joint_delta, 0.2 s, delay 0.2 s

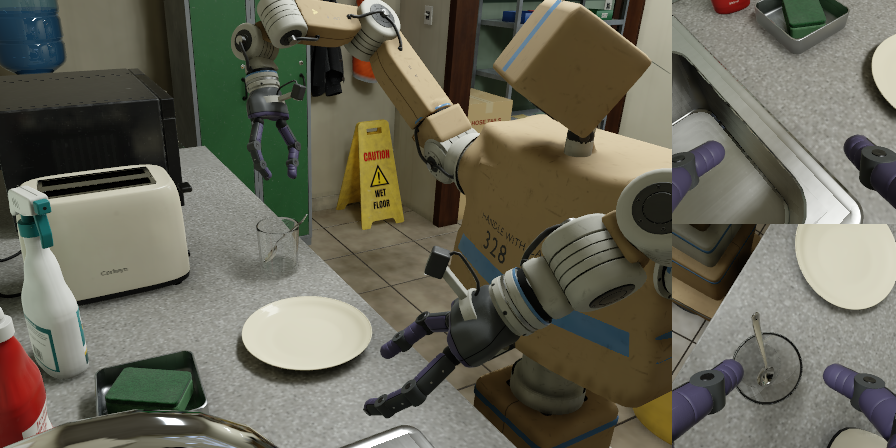R joints -13 140 23 86 -70 73 94, 361 -361 195, 2 47 -88, 87 42 24, 50, tips 0 -34 146, 0 33 147. L joints 142 50 -117 128 -42 -1 -135, 448 162 141, 57 -49 -66, -64 -77 1, 76, tips 0 46 146, 0 -46 146. Torso joints 405. Camera 719 584 531, -41 -82 -40, -90 44 1

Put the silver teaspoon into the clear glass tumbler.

R503518481487507521491501t500500500i500500500 L499500500500501499499501t500500500i500500500
